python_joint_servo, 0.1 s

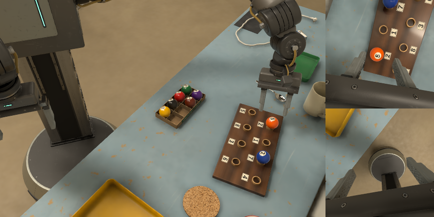R joints 137 -8 -130 103 -34 36 -157, 457 8 995, 0 0 -100, 0 -100 0, 110. L joints -39 113 5 77 -38 27 62, 477 691 874, 30 -8 -95, -62 -77 -13, 58. Torso joints 658. Camera 965 197 1554, -64 19 -75, 28 96 0
right.servo_j([2.395, -0.142, -2.270, 1.800, -0.597, 0.632, -2.747])
right.gripper.move(0.110)
left.servo_j([-0.686, 1.964, 0.090, 1.338, -0.665, 0.474, 1.075])
left.gripper.move(0.058)
torso.move(0.658)

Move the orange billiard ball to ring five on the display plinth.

right.servo_j([2.395, -0.141, -2.269, 1.801, -0.597, 0.631, -2.747])
left.servo_j([-0.853, 1.966, 0.154, 1.278, -0.568, 0.480, 1.095])
